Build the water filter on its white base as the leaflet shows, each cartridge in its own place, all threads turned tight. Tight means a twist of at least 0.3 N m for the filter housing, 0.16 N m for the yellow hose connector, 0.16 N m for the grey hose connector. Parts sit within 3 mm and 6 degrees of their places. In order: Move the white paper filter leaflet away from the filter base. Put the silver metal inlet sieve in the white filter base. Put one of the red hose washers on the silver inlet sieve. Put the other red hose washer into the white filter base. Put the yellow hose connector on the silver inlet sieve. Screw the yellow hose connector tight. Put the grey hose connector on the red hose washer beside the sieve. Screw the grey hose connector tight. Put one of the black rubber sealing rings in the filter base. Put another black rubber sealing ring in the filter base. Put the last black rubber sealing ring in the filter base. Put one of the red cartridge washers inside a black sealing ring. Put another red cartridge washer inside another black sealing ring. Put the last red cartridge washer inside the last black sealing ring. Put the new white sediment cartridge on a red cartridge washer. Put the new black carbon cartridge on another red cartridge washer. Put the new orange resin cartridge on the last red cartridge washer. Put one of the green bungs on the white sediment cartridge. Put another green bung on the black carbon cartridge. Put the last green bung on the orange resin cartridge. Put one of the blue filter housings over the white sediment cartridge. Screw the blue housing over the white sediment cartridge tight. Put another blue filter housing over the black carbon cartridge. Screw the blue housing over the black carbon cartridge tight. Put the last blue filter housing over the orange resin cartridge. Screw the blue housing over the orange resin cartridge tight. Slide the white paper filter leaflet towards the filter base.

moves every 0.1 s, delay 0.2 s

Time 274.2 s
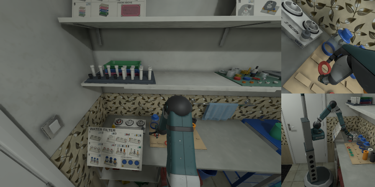C530 R539692392500600499504501600028t515517625i515575625m506544568e540561324

R458488529501492501500
R456490527500492501500
R455491526501492500500
R454492526501492500500
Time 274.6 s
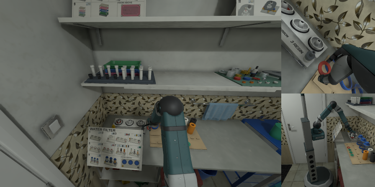C530 R522686406500600499491501600028t515517625i515575625m506544568e532562326

R454494526501493501500
R454496525501493501500
R454497525501493500500
R454498524500493500500
